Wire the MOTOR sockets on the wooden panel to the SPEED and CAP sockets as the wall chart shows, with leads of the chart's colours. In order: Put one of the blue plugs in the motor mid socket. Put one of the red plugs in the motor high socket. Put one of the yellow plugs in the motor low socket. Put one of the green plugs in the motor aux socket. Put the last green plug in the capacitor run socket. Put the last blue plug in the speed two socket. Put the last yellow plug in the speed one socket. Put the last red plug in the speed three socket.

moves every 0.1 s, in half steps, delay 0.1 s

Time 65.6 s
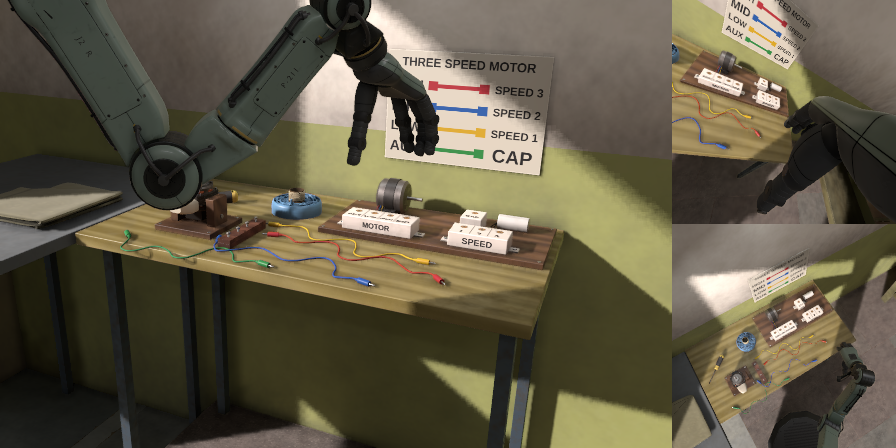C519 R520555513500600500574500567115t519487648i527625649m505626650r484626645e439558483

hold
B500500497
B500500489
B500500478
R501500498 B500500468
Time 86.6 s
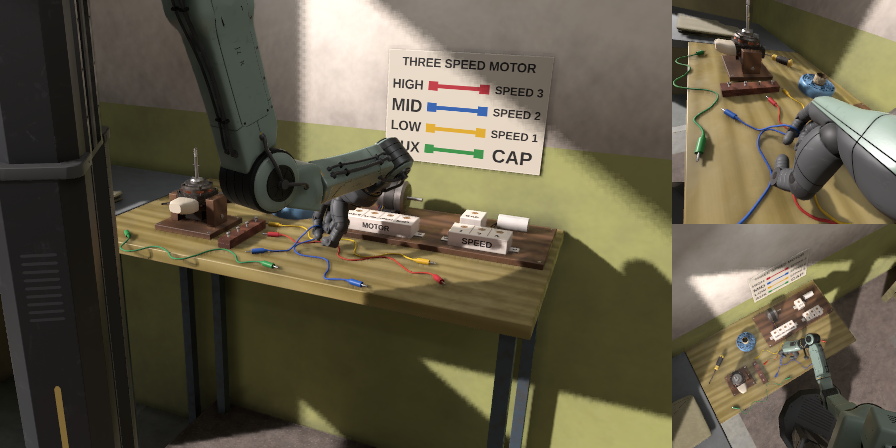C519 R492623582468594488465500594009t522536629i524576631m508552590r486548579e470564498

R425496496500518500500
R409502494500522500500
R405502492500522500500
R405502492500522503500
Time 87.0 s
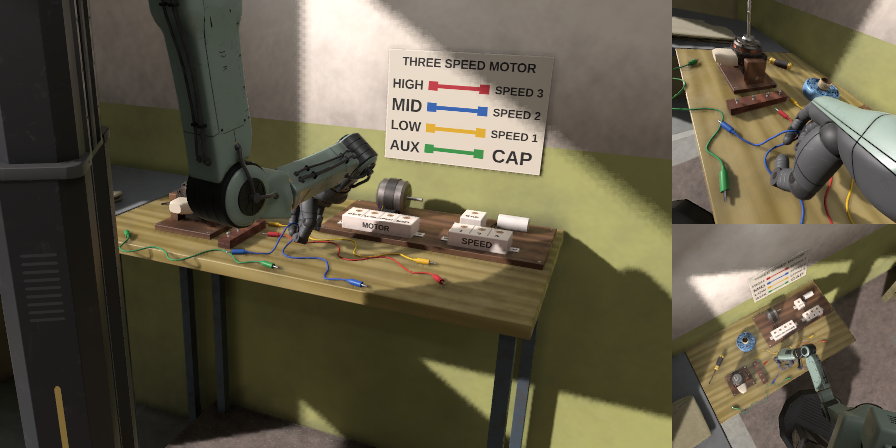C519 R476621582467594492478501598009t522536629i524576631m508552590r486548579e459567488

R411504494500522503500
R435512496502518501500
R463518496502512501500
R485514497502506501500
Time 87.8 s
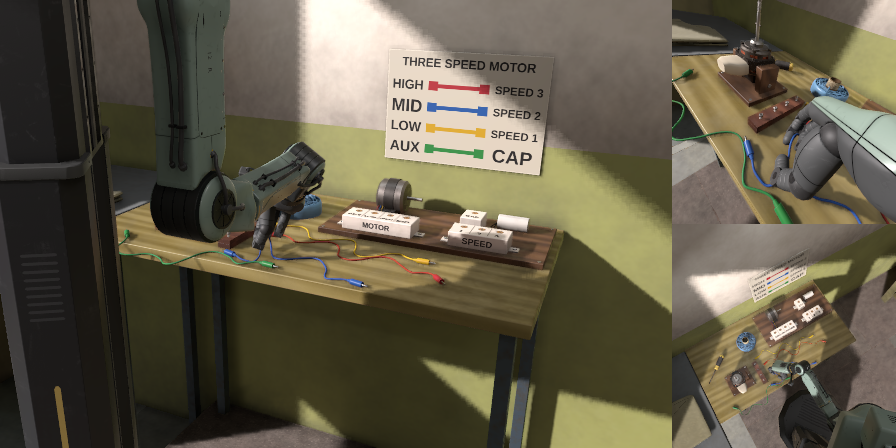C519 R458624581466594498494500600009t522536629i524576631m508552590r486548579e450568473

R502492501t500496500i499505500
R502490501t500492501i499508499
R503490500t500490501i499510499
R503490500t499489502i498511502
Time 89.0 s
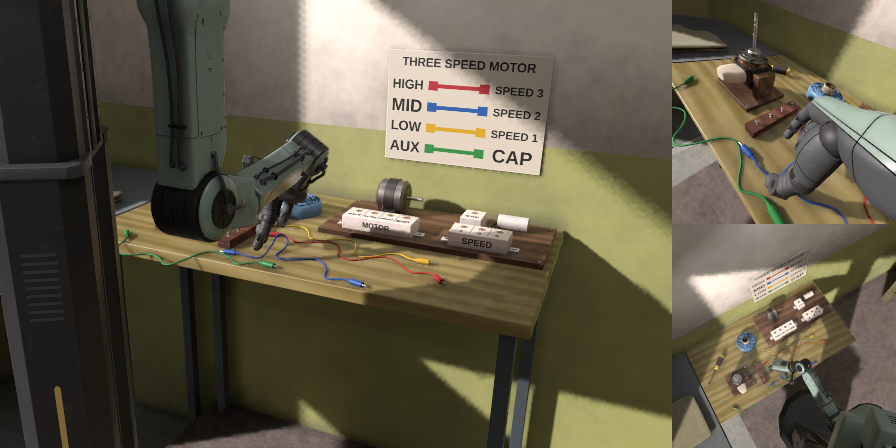C519 R460618581466594498494500600044t520513648i520600648m508552590r486548579e450568474

R503492500
R502492501
R502490501
R503490500
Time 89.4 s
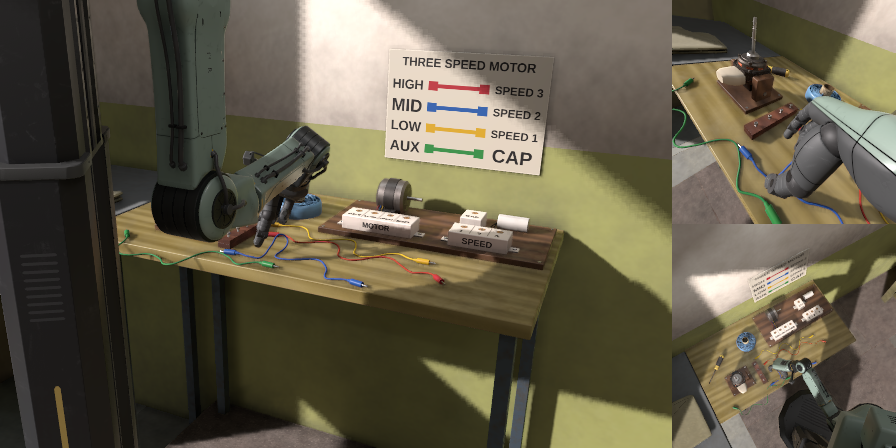C519 R460616581466594498494500600045t520512648i520600648m508552590r486548579e450568474

R504490501
hold
R500498500
hold
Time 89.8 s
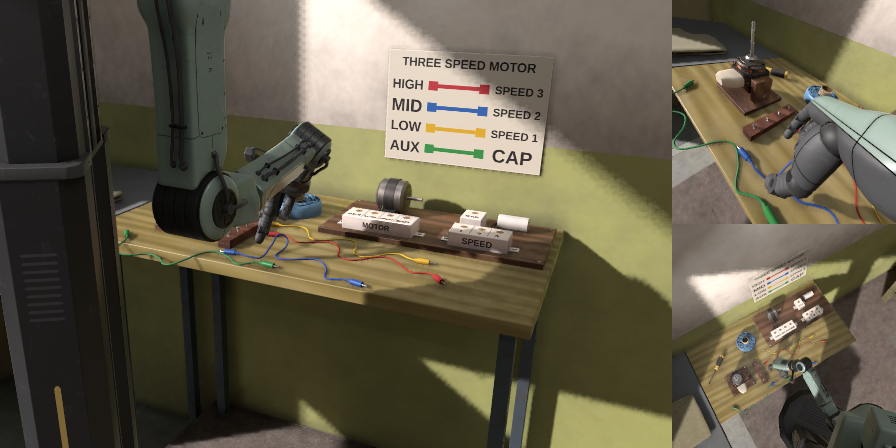C519 R461615581466594498494500600045t520512648i520600648m508552590r486548579e450568474

hold
R494504498500506500500t500500499i500498497
R487508498500510500500t500504493i500495491
R482510497500512500500t501508486i501493486
R482510495500512500500t502510483i502492486
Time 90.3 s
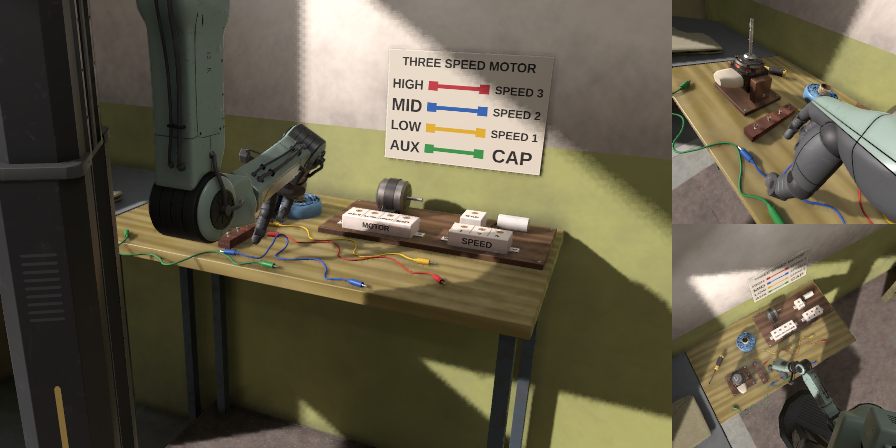C519 R459616581466594500499500600040t520515644i520595642m508552590r486548579e449568472

R483510496500512500500t502509488i502491491
R482510497500512500500t502509494i502490496
R482512497500512500500t500510498i501490499
R482512497500512500500i501490500
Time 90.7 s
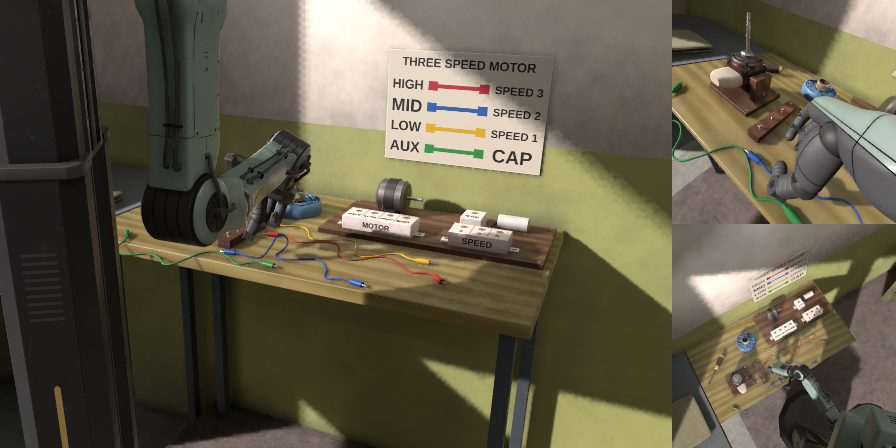C519 R455618580466594503509500600022t522527629i523584630m508552590r486548579e448567467

R482510497500512500500t500504500i501495500
R482510497500512500500t500504500i500496500
R482510497500512500500t500500501i500499500
R483510496500512500500t500498499i500496499m500500499r500500499
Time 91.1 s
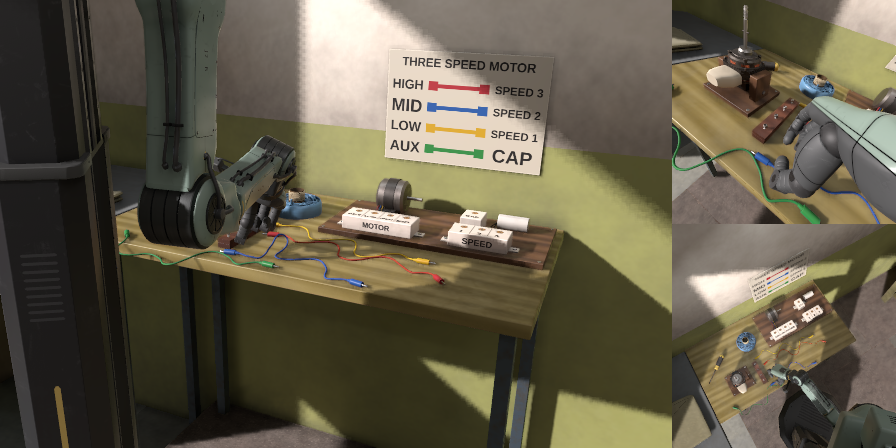C519 R451621580466594506518501598011t522534629i523576631m508552590r486548579e448567463

R483510496501512498500t500499500i500499500m499500500r501500500
R482510497503512500500t500503500
R482512497500512500500t500504500r500500501
R485514497499512502500t501500500i500499500
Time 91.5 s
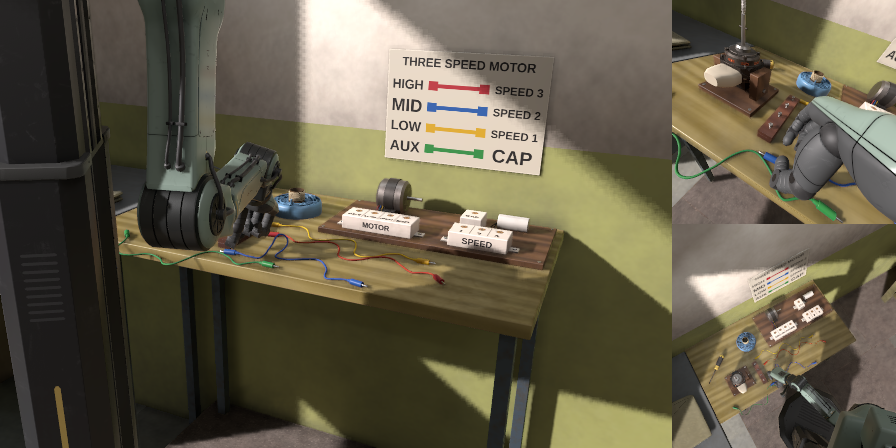C519 R447623579467594509527500596010t522535629i524575630m507552589r487548579e449566459

R490516498t501502499i501497499m500500499r500500499
R494520498500502500500t500501500i500501500m501500500r500501500
R497522500501502498500t500501500i499500500r500500501
R499520504t499502500i499501500m500500501r500500501
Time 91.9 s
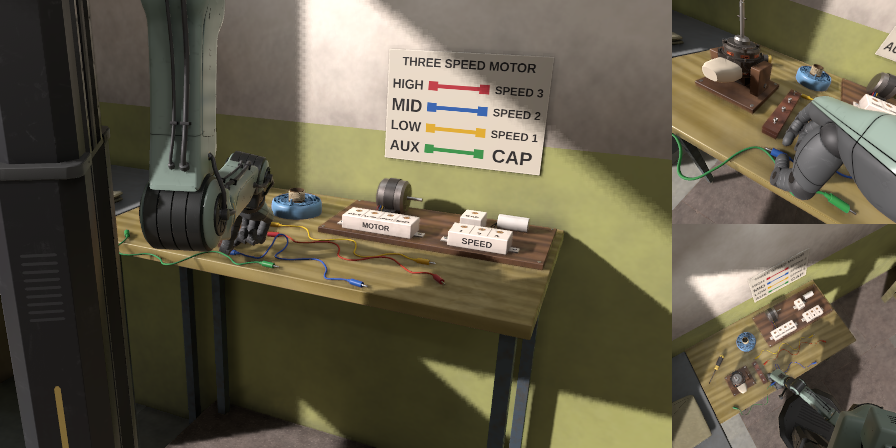C519 R445627579467594510531500595007t522537628i524574630m508552589r487549579e450566458

R501514508t500501500
R504504515t500501500
R505506513
R505510511
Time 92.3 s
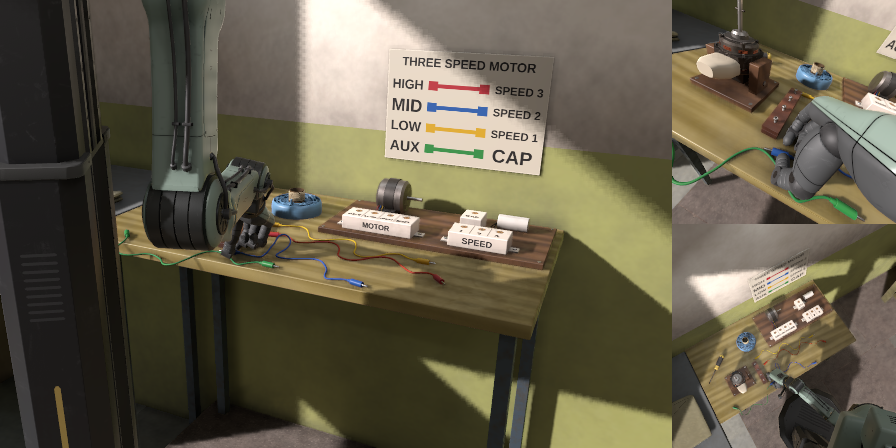C519 R446629581468594511532500595007t522538628i524574630m508552590r487548580e450566459

R503508507
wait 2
Rt499499501i500499501
Ri500496501
Ri501495500
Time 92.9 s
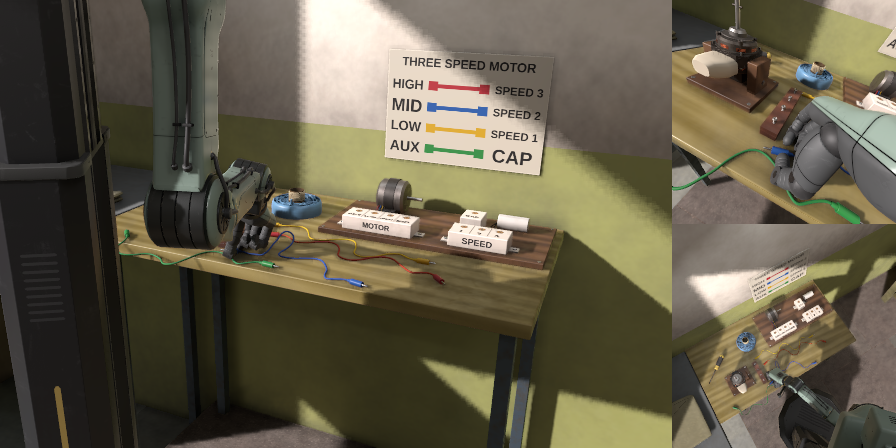C519 R446630582468594511532500595007t523538628i524574630m508552590r487549580e450566461

Ri501495500
Ri501495500
Ri500495500
Ri500495500
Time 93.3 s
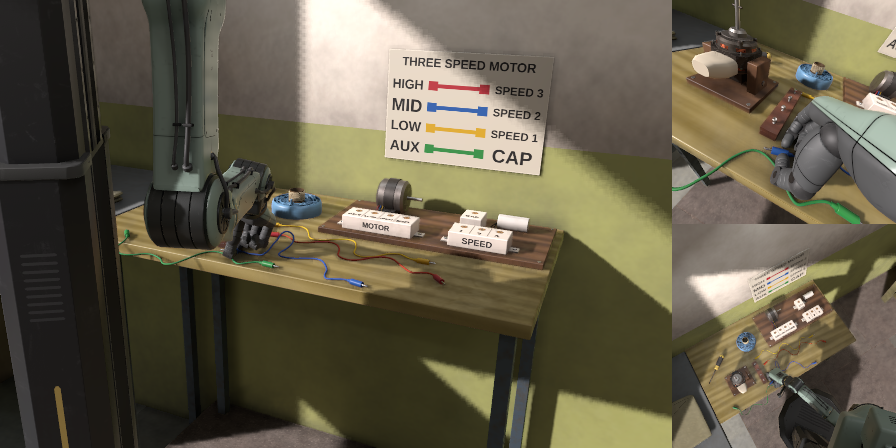C519 R446630582468594511532500595004t523537628i525568631m508552590r487549580e450566461

Ri501495500
Ri501495499
Rt500501500i500499499
Rt500505499i500497498m500500498r500500498
